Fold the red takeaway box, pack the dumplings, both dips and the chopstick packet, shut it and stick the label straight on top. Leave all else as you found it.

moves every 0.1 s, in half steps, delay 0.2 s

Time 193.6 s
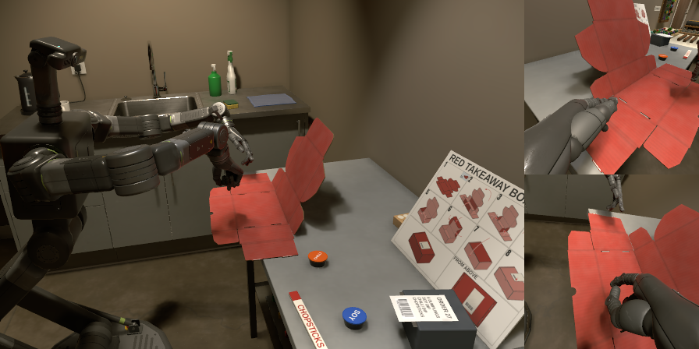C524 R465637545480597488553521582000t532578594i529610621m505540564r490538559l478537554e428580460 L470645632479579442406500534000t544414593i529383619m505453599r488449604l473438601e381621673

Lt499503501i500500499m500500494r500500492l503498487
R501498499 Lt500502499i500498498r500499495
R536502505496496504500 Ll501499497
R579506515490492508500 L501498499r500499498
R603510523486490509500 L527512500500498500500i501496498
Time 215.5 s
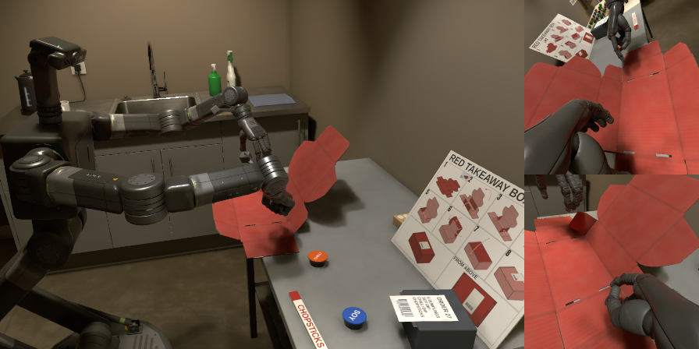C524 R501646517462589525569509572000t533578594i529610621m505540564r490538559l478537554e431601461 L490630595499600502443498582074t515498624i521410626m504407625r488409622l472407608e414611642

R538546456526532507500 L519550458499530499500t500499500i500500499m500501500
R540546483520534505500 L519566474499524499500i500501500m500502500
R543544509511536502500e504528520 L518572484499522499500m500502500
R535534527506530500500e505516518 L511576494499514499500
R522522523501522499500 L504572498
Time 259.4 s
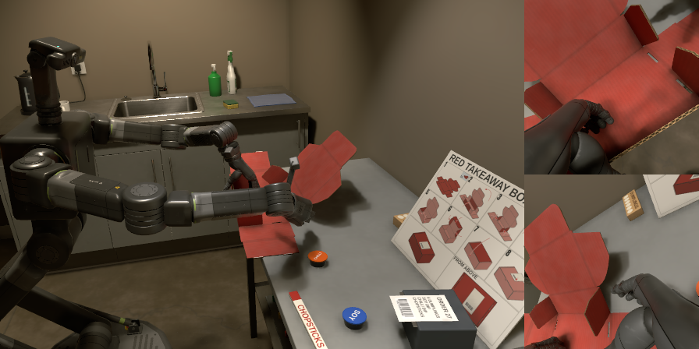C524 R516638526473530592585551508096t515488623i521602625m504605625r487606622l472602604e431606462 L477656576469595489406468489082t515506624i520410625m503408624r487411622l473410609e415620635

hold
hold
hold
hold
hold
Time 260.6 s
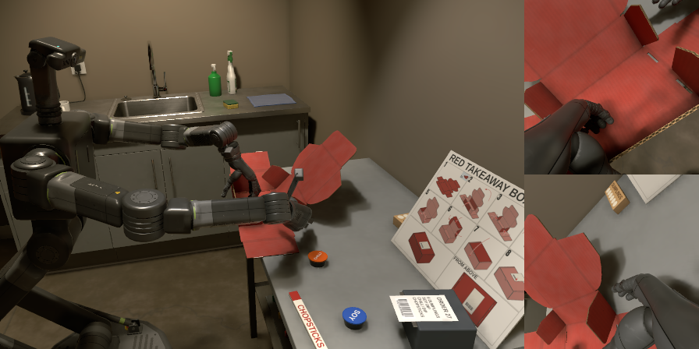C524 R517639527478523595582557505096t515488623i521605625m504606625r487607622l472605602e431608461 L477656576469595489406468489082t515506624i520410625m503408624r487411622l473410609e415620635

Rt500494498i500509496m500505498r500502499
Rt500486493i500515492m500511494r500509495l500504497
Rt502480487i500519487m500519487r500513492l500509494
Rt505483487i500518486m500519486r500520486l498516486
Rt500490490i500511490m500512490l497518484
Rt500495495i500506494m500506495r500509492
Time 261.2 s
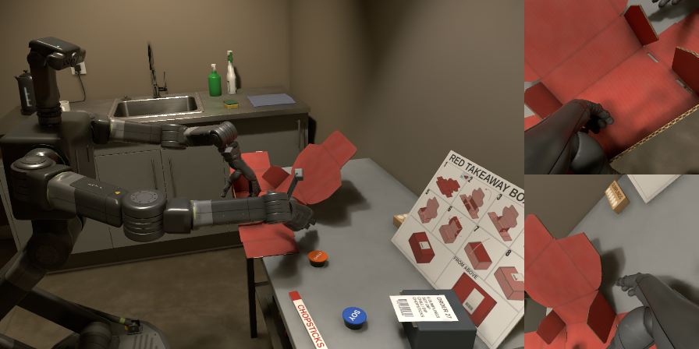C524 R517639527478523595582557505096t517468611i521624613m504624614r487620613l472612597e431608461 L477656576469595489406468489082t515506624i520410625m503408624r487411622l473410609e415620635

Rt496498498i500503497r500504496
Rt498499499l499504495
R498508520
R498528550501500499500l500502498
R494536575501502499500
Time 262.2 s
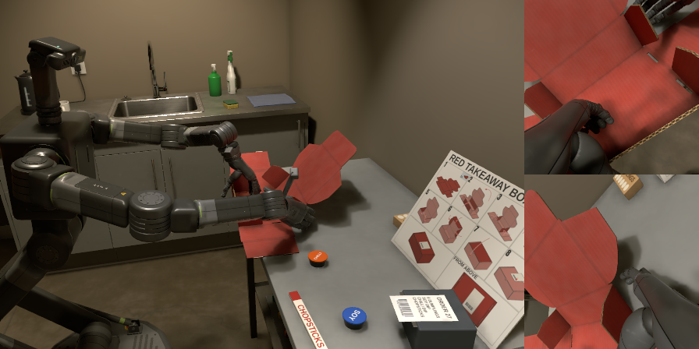C524 R515644546480521596583556505096t515464606i521630607m504630609r487631605l469625583e432612468 L477656576469595489406468489082t515506624i520410625m503408624r487411622l473410609e415620635

R466502504513500468500
R466500493514500464500
R461498492515498465500
R454496494520498466500
R453498492520496469500t500501501i500498502m500499501r500499501l500499501
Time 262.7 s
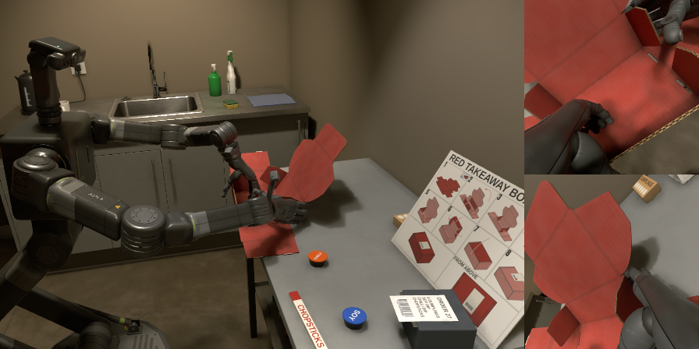C524 R508645549484516597594534510096t515464606i521631607m504630609r487631605l469625583e426621459 L477656576470595489406468489082t515506624i520410625m503408624r487411622l473410609e415620635

R453500492519494474500i500497502
R464502492516492477500
R479506497510494480500i500497502
R492510500508498480500
R496514504506500481500
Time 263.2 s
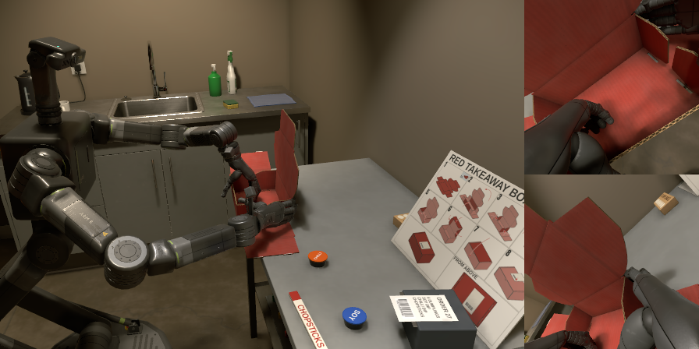C524 R499645547483506598598510517096t517465608i521629608m504629610r487630605l469624584e417637455 L477656576470595489406468489082t515506624i520410625m503408624r487411622l473410609e415620635

R496518504505500486500
Ri501499501
R494514503t492498498 Lt500497500i500494500m501495501r500492500l500493497
Rt489497497i502500500
Rt488496497
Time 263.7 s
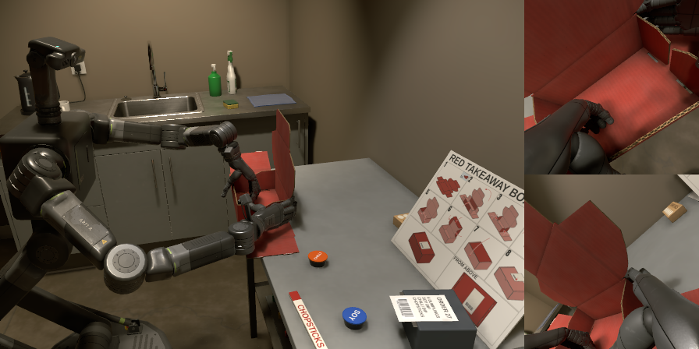C524 R499645547483505598599502517096t525467609i520628609m504629610r487630605l469624584e415641458 L477656576470595489406468489080t515504624i520410626m503408624r487407622l473406607e415620635

R497512503t486496496 Li501493499m501495501r500496499l500500501
R506512505t485496496e497518519 L504520504i501493499m501494501r500495499
R510512507t483497497 L510520504i501492499m501494502l499500500
Rt483497497 Li501490499m501492502r500496500l500498499
Rt482498497 Li501488499m501489502r500495500
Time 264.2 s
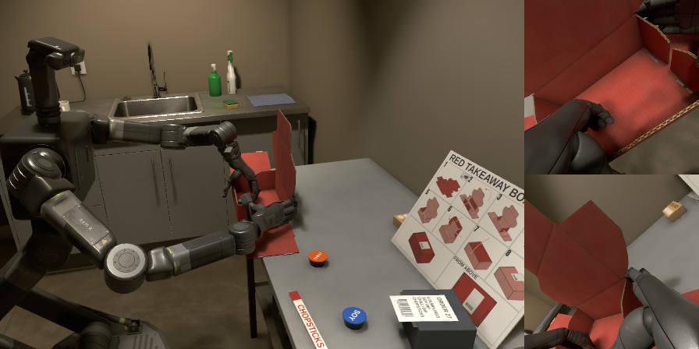C524 R500645547483505598599502517096t522464607i521628608m504629610r487630605l469624584e416642460 L477656576469595489406468489077t515503624i521410626m504410625r488405621l472406607e415620634

Rt482499498 Li501487498m501487501l500497499
R504502501500500500500t484499498 L504502501500500500500i501486497m501486500
Li501486497m501485500r500497499
Rt489499498 Li500492498m501485499r500500499
Rt488501499i502500500 Li499505501r500502500
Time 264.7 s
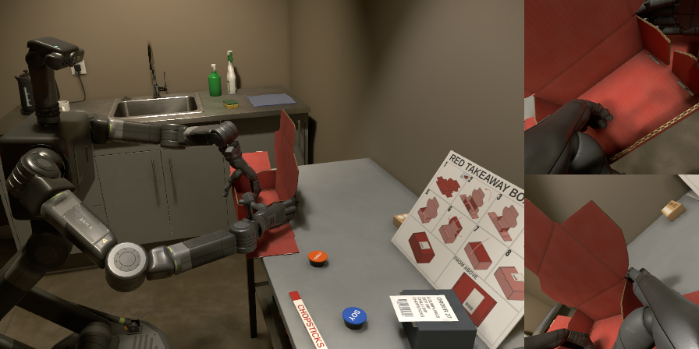C524 R501645547483504598599505516096t518462606i521628608m504629610r487630605l469624584e416641459 L478656576470595490406469489087t515503624i522397624m504405626r487400621l472403606e415620634

Rt489501500 Li499508502m500488499
R499508501t491501499 L497510503r500502501
R501516501499498489500t489501500 L497522506497500506500
R504524501499496486500t489501500 L500532508498500509500i500501500
R511524502t489501500 L508532510
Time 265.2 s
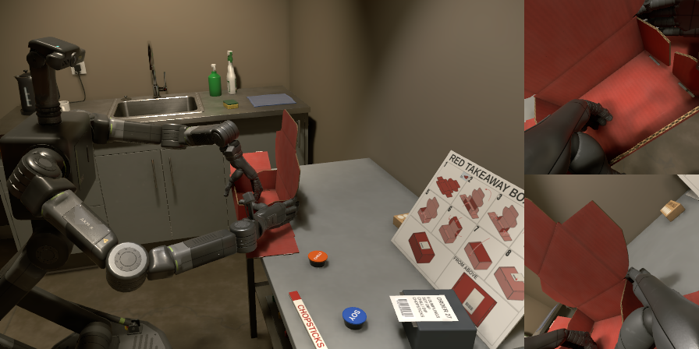C524 R501645547483505598599502517096t521462605i520629608m504629610r487630605l469624584e416642460 L478656576470595489406468489085t515503624i521403625m505403625r488403622l472403606e415620634

R517520505500498492500t485502500i503500501 L512530508m499489501
R519518503t484502500 L513530506
R514518505 L512530508t499497501
Rt485502500 Lt499495502m499485501
Li501497500
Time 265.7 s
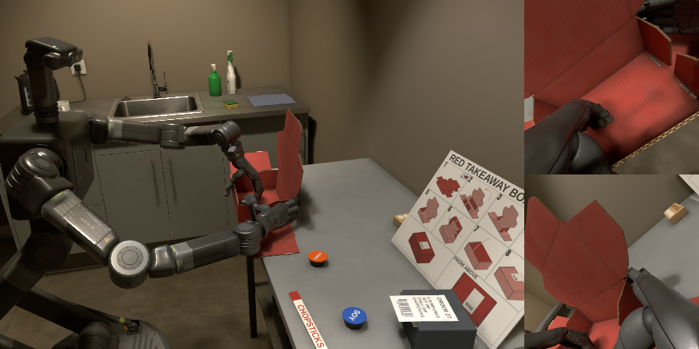C524 R503645547482505598598501517096t524462605i522629608m504629610r487630605l469624584e418642464 L480656576470595489406469489086t515507623i520405626m504407625r488403622l472403606e416620633

Lt500491502m499484501
Lt500489502m499483500
Rt486503501i501498501m500498501r500499501 Lt501488502
R499518504t490503503i500497502r500498502l501499502 L499530507t500489502m499482500
R492518503t491506505i499496503r500497502l501498503 L495530506t501489502i500499499m499481500
R486518503t491510507i499494504m500497501 L489530506
R483516504t491513509i499492505m500496502 L487530505t501491501m499481499
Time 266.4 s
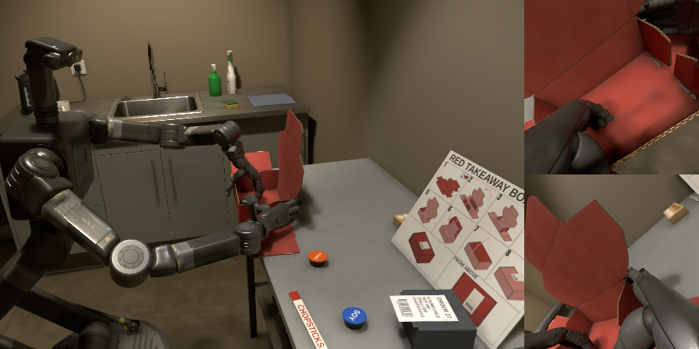C524 R503646547483505598598501517096t525464607i521627610m504628610r487628607l470623586e417642463 L480656576470595489405469490084t515503624i521403625m504405625r488403622l472403606e416620633

R487516505 L487532505i500501500
Rm500497501r500494505l501495505 Lt500497500
R496516510t489502501m500498501r500493506l501494506
Rt488498499i500499500m500499501 Lt500503500
Rt488496498i501500500m500501501 Lt500506499m499486500
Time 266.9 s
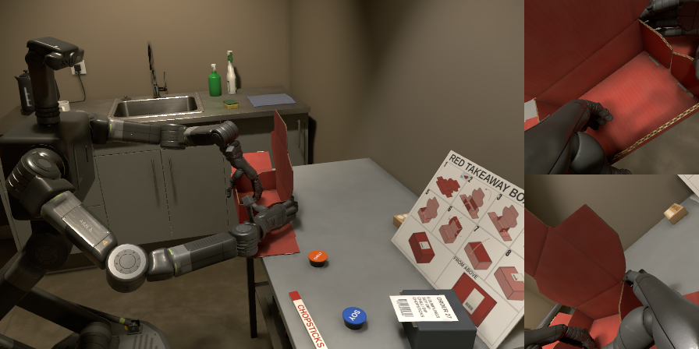C524 R501646546482505598598500518096t527477616i520620614m504623612r487622612l471618591e416643461 L479656576471595489405470489078t515496625i521403625m504401624r488403622l472403606e415620634

Rt488494497i501501500r500499501 Lt500506499
Rt488494496r500499501l500499501 Lm499487501
Rt488494496 Lt500502500
Rr500499501 Lm499487501
Rt488495497 Lm499487501
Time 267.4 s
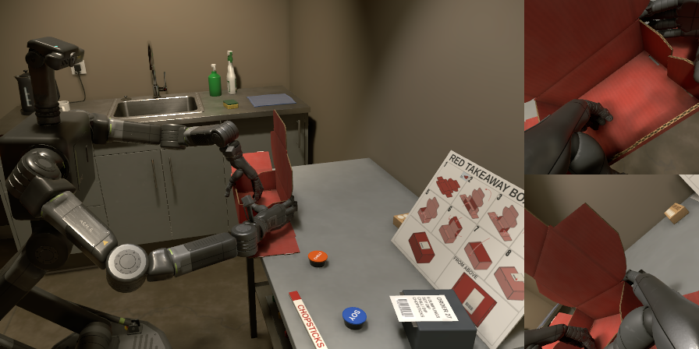C524 R501646546482505598598500518096t527475615i521622613m504624613r487619614l472616593e416643461 L479656576471595489405470489084t515502624i521404625m504402625r488403622l472403606e415620634

Ri501500500 L490526508t500504500i500496500m499483500r500496500l500497499
L488514508499500510500
L485500508t500504500i500496501m499482500r500495500l500497498
L485488508497500506500t500504499i500496500m498482498r500495500l499496498
Rt488495497 L482462508500500497500t500505499i500496499m498483497r500495500l499495497
Rt488495497i499502499m500502499r500502498l500502498 L479424505501498484500m499490497
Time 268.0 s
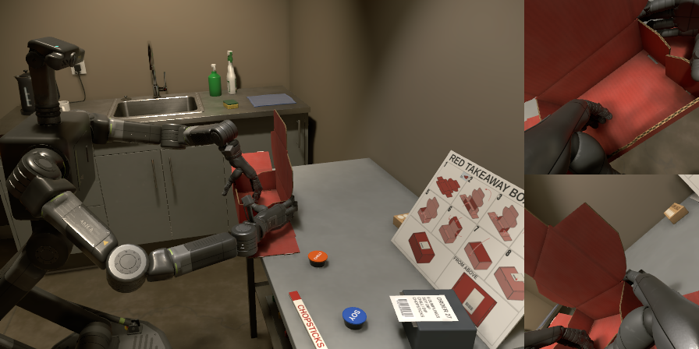C524 R501646547482505598598500518096t527473614i522622613m504624613r487619615l472615594e416643461 L477654577469595489406468490096t515508624i521397625m504389626r487397622l473401605e415620635

Ri499503498r500508493l499507493 L473398506502498474500t500503499i500498499m501506500r500498500l500496498e494462533
Ri499500500m500500501r500499500l500499501 L467406513500496470500m501511502e486468542
Ri500498501m500499501 L459434530496494469500m501512502e470488559
L452464553489490468500
L444490571483488468500
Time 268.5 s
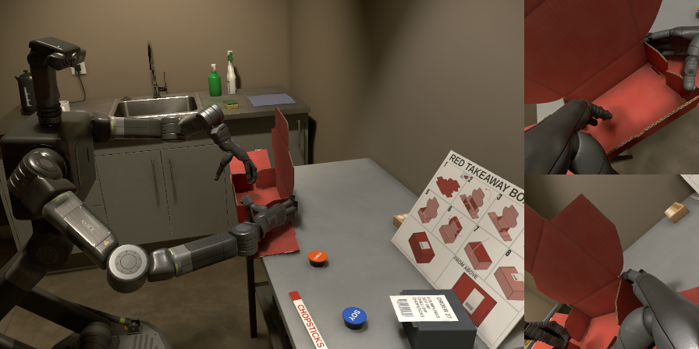C524 R500646547482505598598500518096t527468611i521624612m504625613r487622612l471618592e415643461 L472636578487599489402486488096t515512623i521398626m504389625r487394622l472396603e412614645

L440498578481488467500
L439504579482488470500
L440508581482488473500
L443516586482490475500
L446522592482492481500e348486584
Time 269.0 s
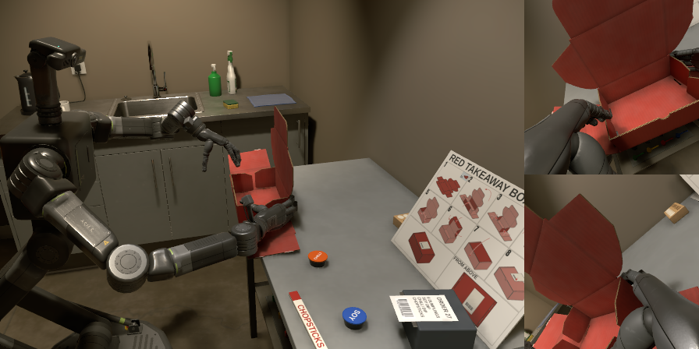C524 R501646547482505598598500518096t527468611i521623613m504624614r487619614l472615594e416643461 L458634598518595474403512477096t515512623i521398625m504393626r487394622l472396602e388622668

L449528597481494485500
L450530600478494488500
L460524580484496491500
L478510542
R499514501501500496500r500501500
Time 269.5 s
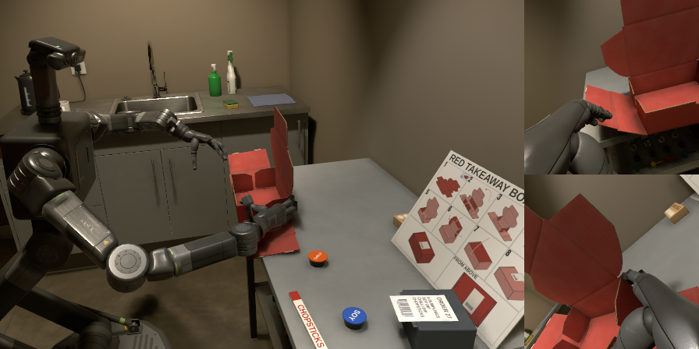C524 R500646547482506598598500518096t526467611i521623613m504624614r487619614l472615594e416643461 L446640620532586461407520469096t515512623i521398625m504393626r487394622l472396602e351612685

hold
hold
Ri500503498m500502498r500507494l499507493
Ri500500501m501500500r500499500l501500500
Ri500502499m500501499r500506495l499505495
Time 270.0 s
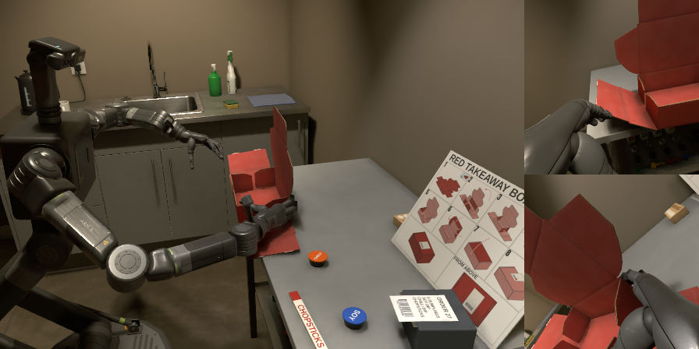C524 R501646547483505598598499517096t526467611i521623613m504624614r487620614l472616594e415643461 L446640622533586460407521469096t515512623i521398625m504393626r487394622l472396602e348611686

Ri500498501m500499501r500501500l500499501
Rr500501500 L501500501
Rr500499500l500499501
Rr500499501 L500500500
hold
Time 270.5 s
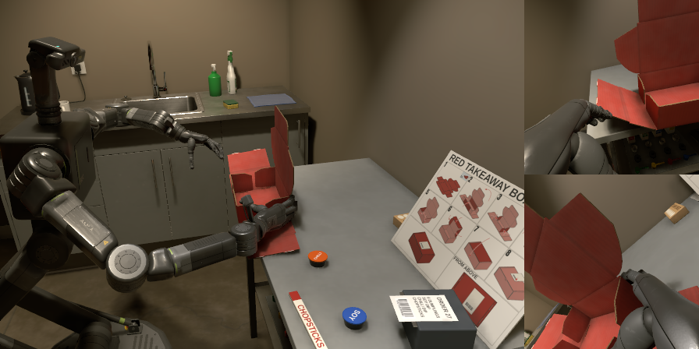C524 R501646547483505598598500518096t526467610i521624612m504624613r487624611l471619591e415643461 L446640622533586460407521469096t515512623i521398625m504393626r487394622l472396602e348610686

Rr500501500
Rr500499501
Rr500498501
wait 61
R503514500t489504502i499497502m500499500r500499500
R508514500t489506504i499496503m500498501
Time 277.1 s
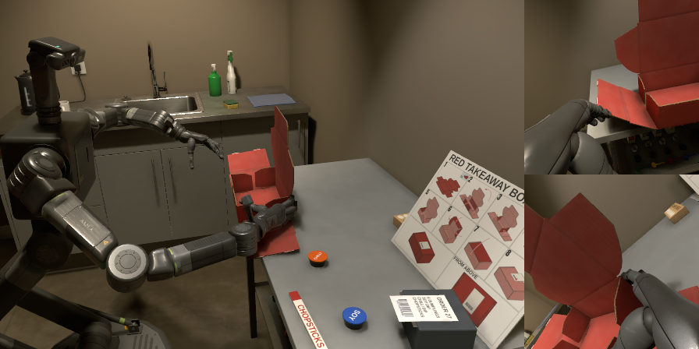C524 R501646547483505598598500518096t526467610i521624612m504624614r488622612l471619591e415643461 L446640622533586460407521469096t515512623i521396625m504393626r487394622l472396602e348610686

R511514499i500496502
R508514500
R506514500t488503502i501498501m500499501r500501500
Rt488504502i500498502m500499501
Rt488505503m500498501
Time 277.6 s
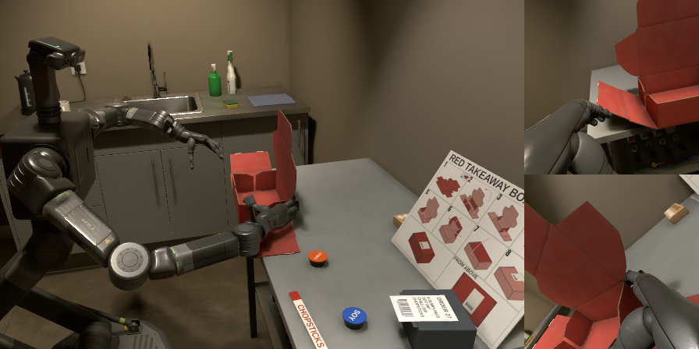C524 R502646547482505598598500518096t528472614i521619615m504622615r488621612l471619591e417643462 L446640622533586460407521469096t515512623i521396625m504393626r487394622l472396602e348610686

Rt488505503i500496502m500497501r500499501
Rt488506503i500496502m500497502
hold
Rr500498501
Rm500499501
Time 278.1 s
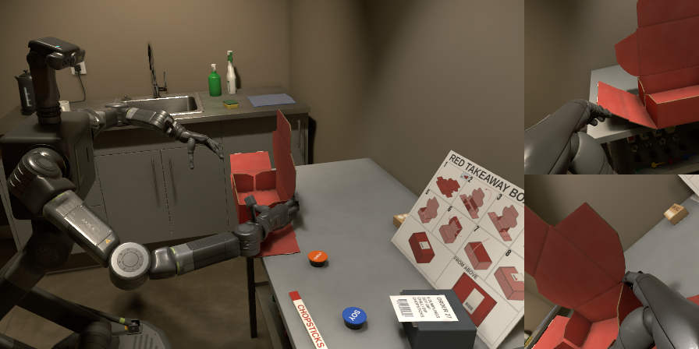C524 R503646547483505598598499518096t528476616i521616617m504619617r488621613l471619591e417643462 L446640622533586460407521469096t515512623i521396625m504393626r487394622l472396602e348610686

Rt487501501i500499501
Rt487500500
hold
Rt487499500
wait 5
Rt487499500
hold
hold
hold
Ri500500501
hold
hold
Ri500499500
hold
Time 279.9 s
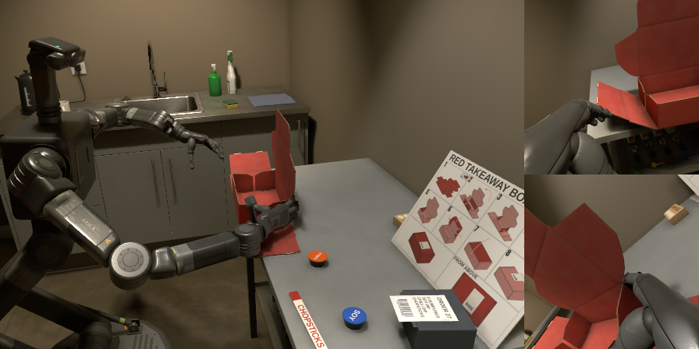C524 R503646547483505598598499517096t528475615i521618618m504618618r488619614l471619591e417643463 L446640622532586460407521469096t515512623i521396625m504393626r487394622l472396602e348610686

hold
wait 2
L502536489497492489500
L505572480493486480500t500499501i500499500m500501500l499500500
L509584476492486479500l499500500
L520564481495488482500t500498501i500501500m500502500r500502500l500501500
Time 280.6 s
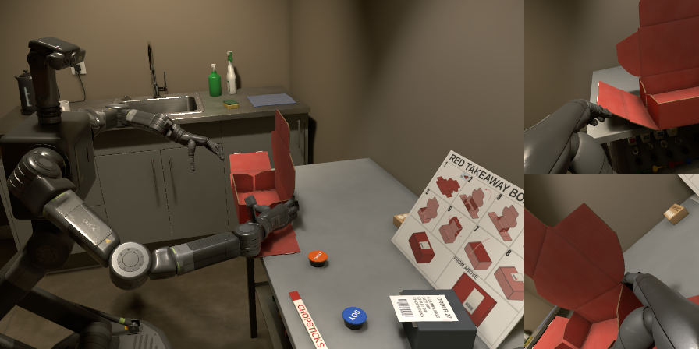C524 R503646547483505598598499517096t528475615i521617617m504618618r488619614l471619591e417643463 L446647620540583460410526464096t515512623i521395625m504393626r487394622l472396602e348614685

L539534490
L552510496498498496500t500497501i500502501m500502500l500501500
L547480496492510503500t500497501i500503501m500499500r500502499
L529464489485522508500t500492502i500507501m500502500r500504500l499499500
L517456491483530509500t500498500i500502500m500504500r500503500
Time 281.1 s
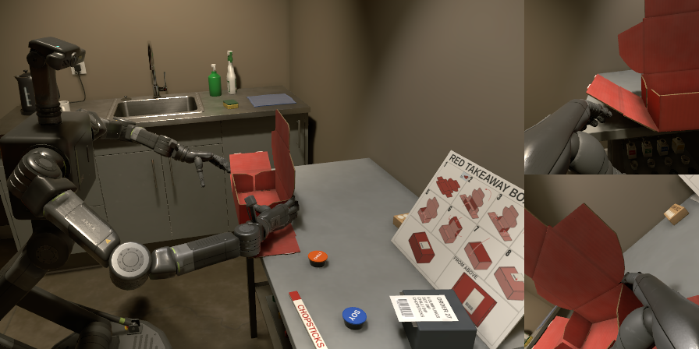C524 R503646547483505598598499517096t528475615i521617617m504618618r488619614l471619591e417643463 L455655617546578458413530460096t515509624i521397625m504395626r487396622l473402605e353625681

L511460494488534510500t500496501i500501500m500501500r500503500l500499500
L513468501492536512500t500488502i500505501m500503500
L514472505496538513500t500484502i500508501m500504500r500503500l500502501
L516476506499538513500t501478501i500511501m500506500
L516476503501540511500t501483500i500508501m500505501r500503500l500501501
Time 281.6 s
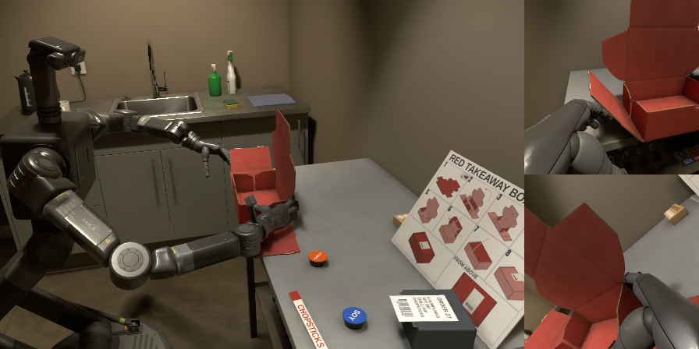C524 R503646547483505598598499517096t528475615i521617617m504618618r488619614l471619591e417643463 L458646616524577441403518484077t515495627i521407627m504400625r488401622l472402606e357615684

L520476499502542510500t501488498i500507500m500505500
L525472496506542508500t500498499i500502500r500502500l500501501
L528472496507542507500t500503499i500500499m500506499
L528472496509540505500t499513499i501499498m500509500r500511500l500507503
L528472496509540505500t499517499i501493498m500502500r500505500l500503501e578496468
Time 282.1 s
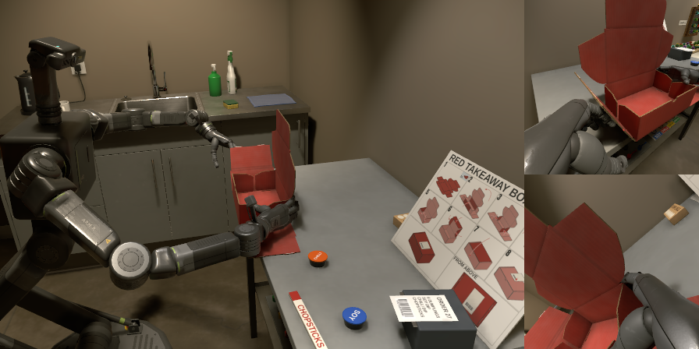C524 R503646547483505598598499517096t528475615i521617617m504618618r488619614l471619591e417643463 L463640617497580440402510518053t516480626i521416627m504407625r488404622l472404607e369616680

L529470494510540507500t499509499i501496498m500503500r500507500l500503501
L529472492514538502500t500509499i500491499m500496500r500497500l500497499
L531470487518536495500i500493499l500496499
L530470484521534489500t500504500i500493500
L532470483519534488500t500501500i500497500m500499500r500499500l500499500
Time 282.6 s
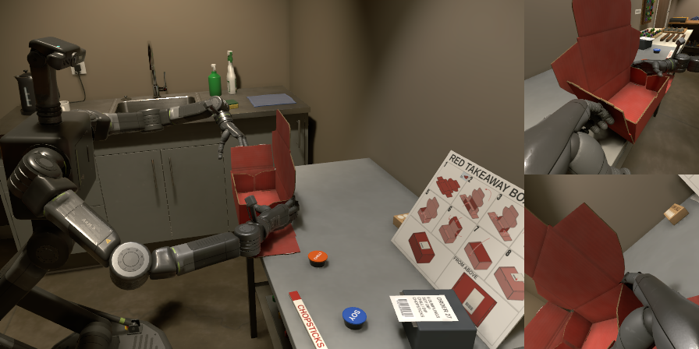C524 R503646547483505598598499517096t528475615i521617617m504618618r488619614l471619591e417643463 L470633616476586455415504552074t515497624i521408624m504409626r488409622l473407608e388614671

L532472483521534489500m500501500
L532472483521534489500i500501500m500500499r500501500l500502501
L527474479519532485500t500495501i500505501m500501500
L526480475516532482500t500490500i500507501m500502500r500502500
L520490466512532478500t501486500i500508501m500504500
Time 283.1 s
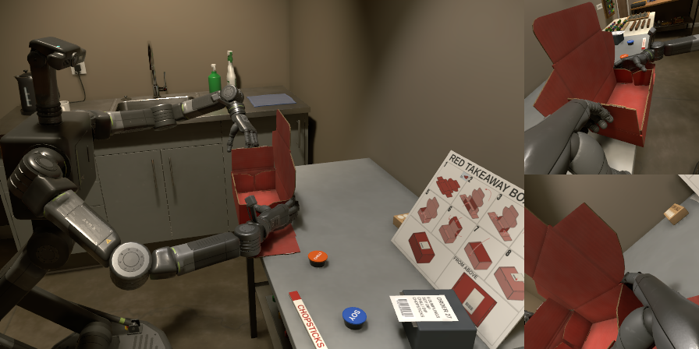C524 R503646547483505598598499517096t528475615i521617617m504618618r488619614l471619591e417643463 L477628613476594475431502573072t515497625i521409625m504409625r488409622l473408608e402607660

L518498460507530474500m500504500r500502500l500501500
L512510460500526470500t500506500i500499500m500501500
L510518463493524469500t499508499r500502500l500502500e497524500
L508528467484522470500
L508532470480520471500i501497499m500500501r500502500l500501501
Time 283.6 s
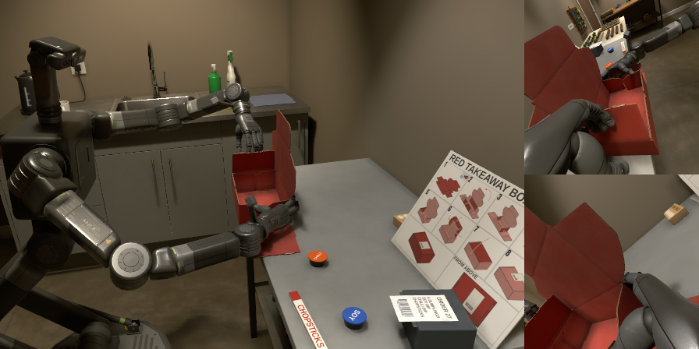C524 R503646547483505598598500517096t528475615i521617617m504618618r488619614l471619591e417643462 L482629605492598483452512587061t515491625i520416626m504414625r488411622l473410609e406608655

L510536471475514474500m500501500
L510540474471510476500t500499501l500501500
L510542477466508478500r500501500l500501500
L509542478468508479500i500496500
L506528484478504485500
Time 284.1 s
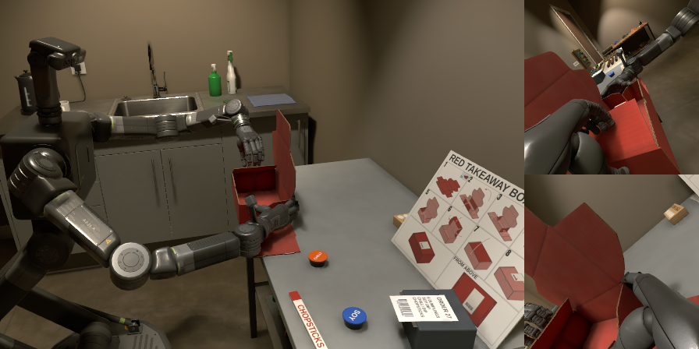C524 R503646547483505598598499517096t528475615i521617617m504618618r488619614l471619591e417643462 L486638597512590458470543585062t515492625i521415625m504415625r488414622l473412609e403621655

Li500500501
hold
Li500502500
Lt500498500m500500501
L500504500506504503500t501492499i499504499m500502500r500502500l500502500
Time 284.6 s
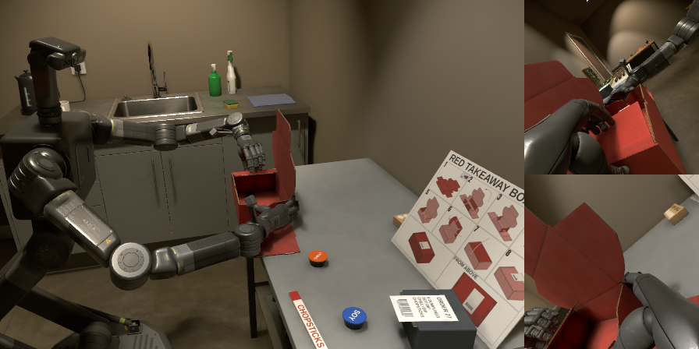C524 R503646547483505598598499517096t528475615i521617617m504618618r488619614l471619591e417643462 L486641595515586452473550582062t515492625i521414625m504415625r488414622l472412609e402626653

L500510497514508505500t501484499i499508500m500505500
L501516496522512506500t501481498i500510500m500507499r500506500l500506500
L503518494524512506500t500490499i500504500m500505499
L502522491526510507500t500496500m500504500r500507500l500507500
L501528490527506509500t499499500r500505500
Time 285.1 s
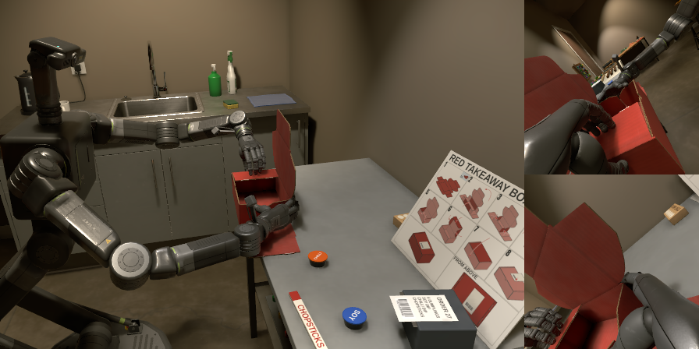C524 R503646547483505598598499517096t528475615i521617617m504618618r488619614l471619591e417643462 L486643596509593463478538590047t516482624i521421625m504419624r488420622l473418609e406622650

L500532492526504507500
L498530496524502506500t500495499i500503500m500504500r500504500l500504500
L499530499523500505500m500504500
L499526501520500505500i500503500m500504500r500501500l500503500
L499522501516500503500t500495500i500503500m500503500r500502500l500503500
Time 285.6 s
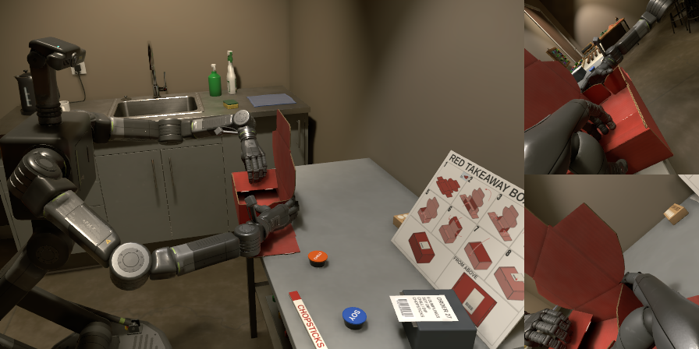C524 R503646547483505598598500517096t528475615i521617617m504618618r488619614l471619591e417643462 L487649596504598481479520596043t515481624i521424625m504423625r488425622l472424609e409619647

L499518504513498504500t500495500m500503500e504488498
L497514506510498504500i500502500l500502500
L499506507t500495500i500503500m500503501r500502499l500502500
L499502507504500501500t501494499i500504499m500503500r500503499l500502500
L498500509504500501500t501494499i500505500m500505500l500503500
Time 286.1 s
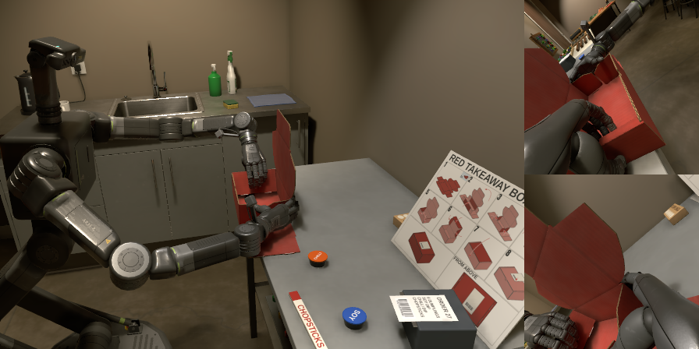C524 R503646547483505598598500517096t528475615i521617617m504618618r488619614l471619591e417643463 L486653597502600491478509597034t515476624i521427625m504426625r488427621l472428609e410616646

L498498509t500493499i500505499m500505499l500503500
L498498509t500494499i500505499m500506499r500503500
L499496507t500493499i500506499m500507499r500501500l500503500
L497494506497500500500t500493498i500506499
L499492504t500492498i500507499m500507498r500501500l500503500
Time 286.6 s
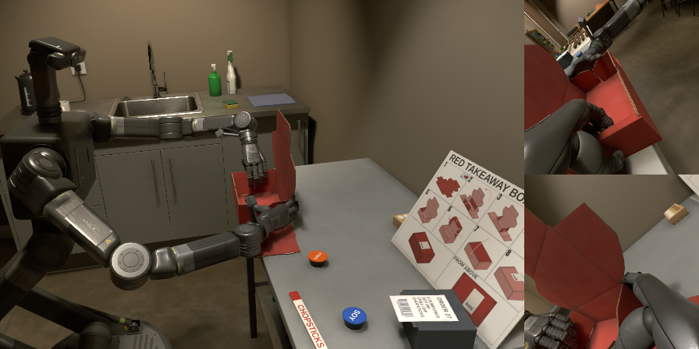C524 R503646547483505598598500518096t528475615i521617617m504618618r488619614l471619591e417643462 L486653598501600493478507597023t516469623i521432624m504431625r488429621l472431609e410616646

L497492503500500500500t500492498i500507499m500506498l500503500
L499488499511500502500t500492498i500506499m500506498
L500482494526500504500t500491498i500506499m500505499r500501500l501503500
L501482493527500506500t500490497i500506498m500505499r500501500l501504500
Lt500489497i500506499m501505499
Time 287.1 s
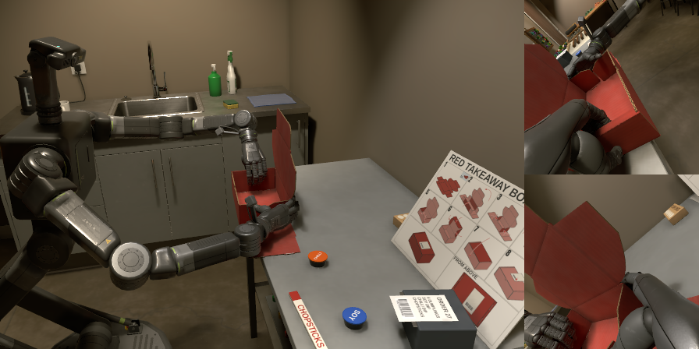C524 R503646547483505598598500517096t528474614i521617617m504618618r488619614l471619591e417643462 L486651599500600499478501598011t516464622i521439624m504437624r488430621l472435609e411613646

Lt500488496i500506499m501505499r500502500
L499498499500500500500t500486495i500506499m500505499l500502500
Lt500485495i500506498m500505499r500502500l500502500
Lt501484494i499507497m500506498r500502500
Lt501482493i499508497m500506498l500502499
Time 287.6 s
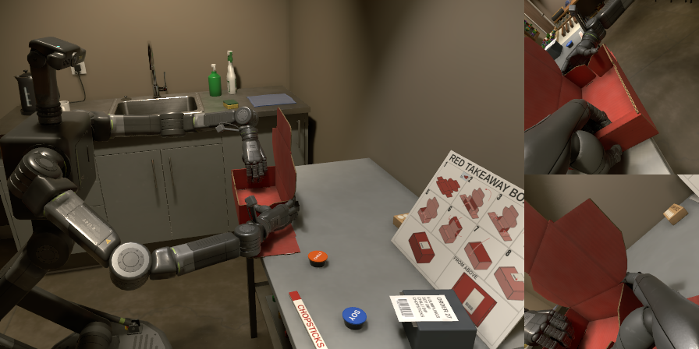C524 R503646546483505598598500517096t529474614i521618617m504618618r488619614l471619591e417643462 L486650599498600507478493597005t516462622i521443624m504441624r488433621l473439610e413611644

Lt501481492i499509497m500507498r500502500l501503499
Lt501479492r500502500l501502499
Lt502478490i500510496m501507497r500502500
L500494500t502476490i500511496m501508497r500502500
L500490500t502475489i500512496m501509496r500503499l500501500
Lm500509496
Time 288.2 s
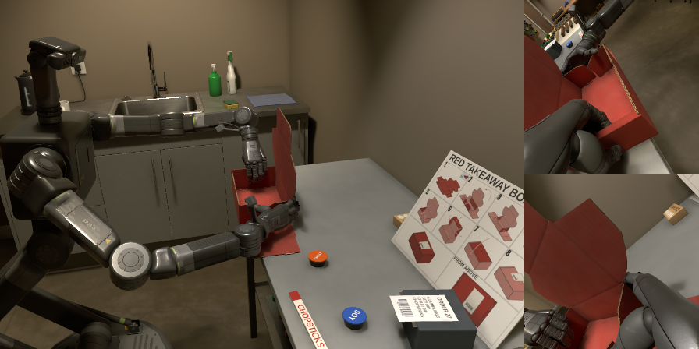C524 R503646546483505598598500517096t529474614i521618617m504618618r488619614l471619591e417643462 L486650599498600506478493597004t515462623i521443624m505442624r488437621l473439609e413611644

L499494499m500510496
Lr500501500
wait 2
R489500503495500509500t487500501i501500500m500501500r500501499l500501499 L499510501494506497500
R484488499490500523500t488500500i500501499m500502499r500502499l501500500 L500522503489512498500
R490480475486498525500t490494496i500507494m500508494r500507495l499503496 L499532504483516498500
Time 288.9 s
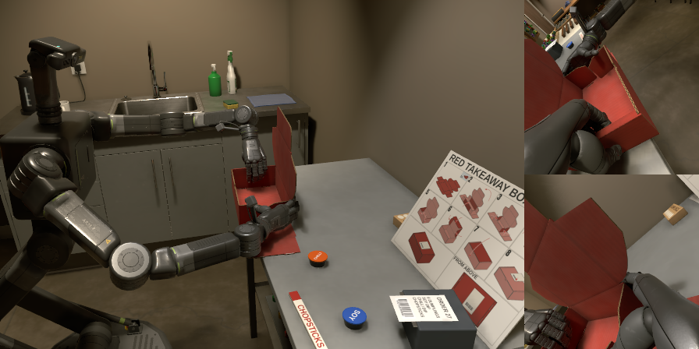C524 R503646546483506598598502517096t527474614i521618617m504618618r488619614l471619591e417642461 L486650599499600505479494598004t515462623i521444624m504442625r488439620l473439609e413611644

R500476446484498518500t495490492i500511491m500512490r500508494l498505494e509436451 L496532502481516497500i499512495r500501500l501502499
R505474426481498512500t497492493i500510491r500507494l499504495 L494530503483514498500l500501500
R503472425476496508500t498496495i500506495r500506495 L494534503486512498500
R497470432470494500500l499503496 L496536502492508500500t503474488i499513495m500507497r500501500
R487464440464492495500r500502498 L497536500493504502500
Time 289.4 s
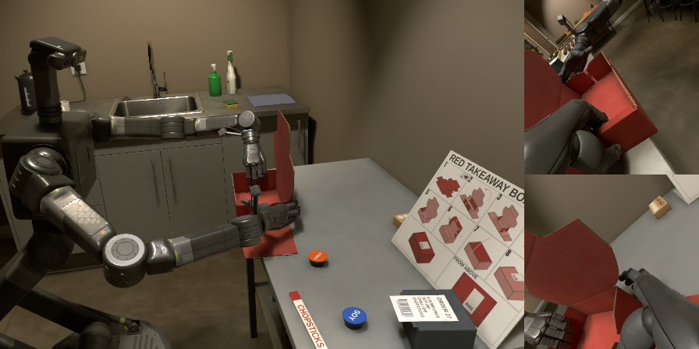C524 R502642536480515597597520517096t516465608i521629608m504630608r488628607l471621588e418627449 L486654599501600492490508599003t516461623i521443624m504443624r488440620l473441609e413615642

R479458446463490490500 L496544502485502502500
R475458450463490490500l499503496 L496554504475502501500
R475458453463490490500 L496558504467500500500
R474460457464492492500 L496554504467500500500
R483472471476494494500 L494550503477498501500
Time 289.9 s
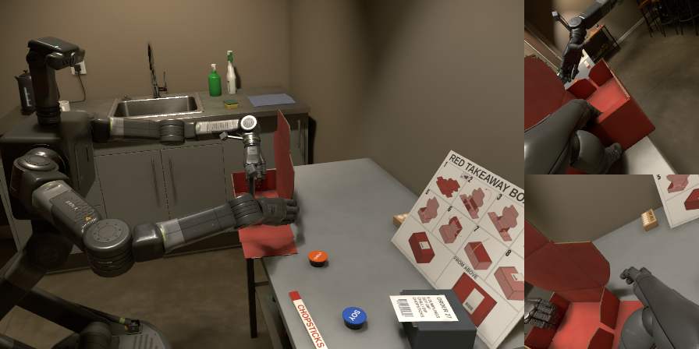C524 R497634521475544586596520518096t515464606i521630607m504631608r487631604l470623586e415612439 L486657600502597476494524597003t516460622i520442625m504442625r488440620l473439609e412620641

hold
L497534494500500503500
hold
hold
hold
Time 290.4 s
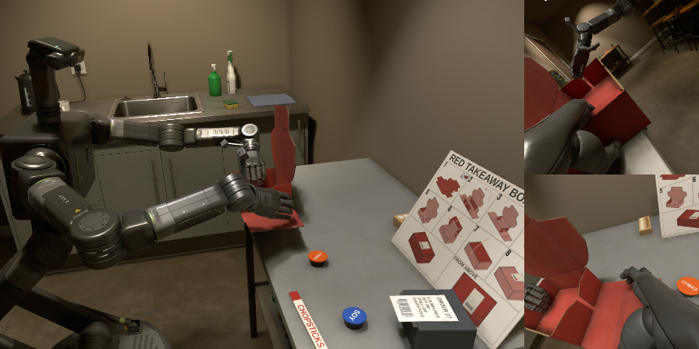C524 R494630516474556579596520518096t515464606i521630607m504631608r487631604l470623586e414608437 L486659600504593463495537593002t517458621i520440625m504441625r488440620l473440609e411623641

hold
hold
R504500501
hold
R504500501
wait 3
L497540497496500504500
